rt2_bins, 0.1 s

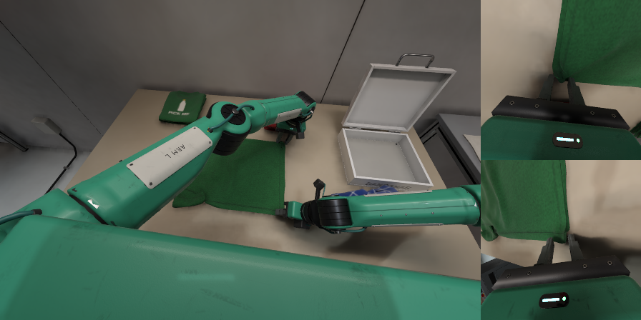R 366 -108 827, 22 45 -86, 6 -89 -45, 30. L 701 -101 829, 1 16 -99, -1 99 16, 30. Base. Head 8 55. Camera 128 9 1473, 56 8 -82, 14 -99 0

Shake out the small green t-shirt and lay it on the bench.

0 127 126 131 128 128 128 187 128 127 130 128 128 128 187 128 128 128 128 128
